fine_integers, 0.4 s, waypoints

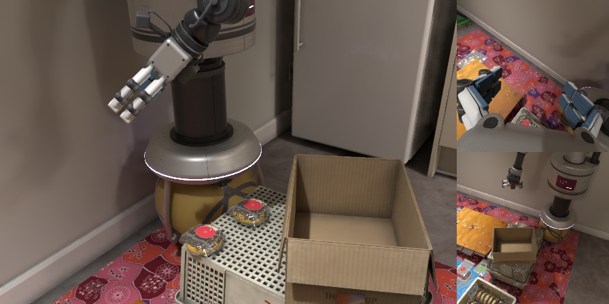R 204 -416 673, -62 -35 -70, -46 89 -4, 119. Camera 839 -928 964, -55 70 -45, 80 60 -4
20437,-41590,67328,5363,-22971,2828,11930

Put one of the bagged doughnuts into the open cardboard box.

21265,-40789,64744,167,-26357,1614,11585
